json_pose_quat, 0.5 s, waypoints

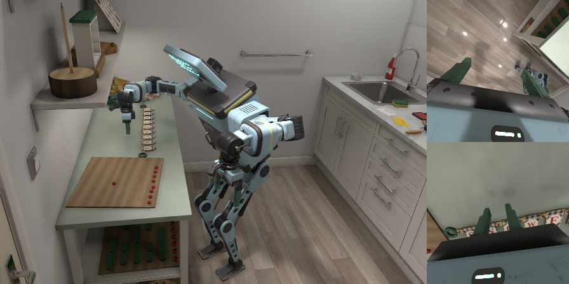R 446 -377 65, 0 -1 -100, -39 -92 1, 32. L 428 579 214, 0 0 -100, 0 -100 0, 110. Base. Camera 1058 1417 977, -49 -73 -47, -84 54 4
{"right": {"position": [0.446, -0.377, 0.065], "rotation": [0.006, 0.980, -0.201, -0.001], "gripper": 0.032}, "left": {"position": [0.428, 0.579, 0.214], "rotation": [0.000, -1.000, -0.001, 0.000], "gripper": 0.110}, "base": [0.000, 0.000, 0.000]}

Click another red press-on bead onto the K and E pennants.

{"right": {"position": [0.452, -0.183, 0.065], "rotation": [0.004, 0.980, -0.200, -0.001]}}
